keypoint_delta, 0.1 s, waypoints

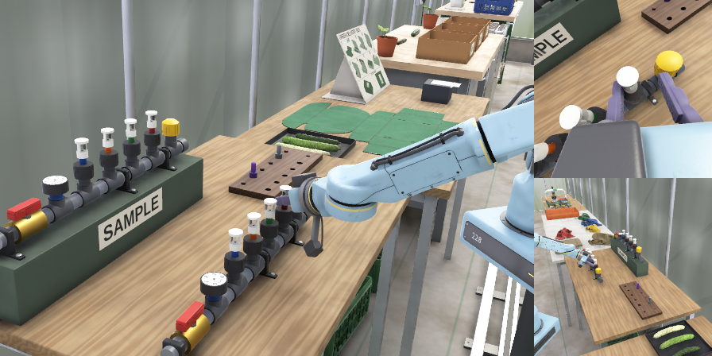R 55 461 1035, -54 42 73, 80 -1 60, 45. Base. Camera 571, 2 37 93, 100 -5 0

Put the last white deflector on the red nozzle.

R511482481499499500499501500 B500500500
